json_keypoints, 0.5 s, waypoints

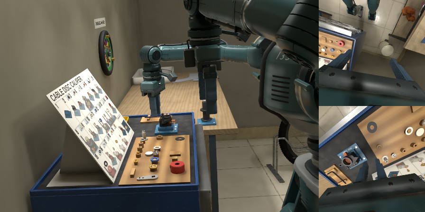R 451 -333 98, 0 0 -100, 37 93 0, 22. L 326 183 263, 0 0 -100, 0 100 0, 110. Base. Camera 419 953 466, 1 -97 -26, -100 1 -8
{"right": {"points": [451.9, -333.3, 218.3, 443.5, -353.0, 98.4, 459.2, -313.7, 98.3]}, "left": {"points": [325.7, 183.4, 382.8, 325.7, 248.5, 262.9, 325.8, 118.5, 262.8]}, "base": [0.0, 0.0, 0.000]}

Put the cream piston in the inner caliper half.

{"right": {"points": [477.4, -153.9, 188.4, 475.3, -179.9, 68.3, 479.2, -127.3, 68.4]}, "left": {"points": [325.7, 183.5, 383.4, 325.9, 248.6, 263.4, 325.9, 118.6, 263.4]}}
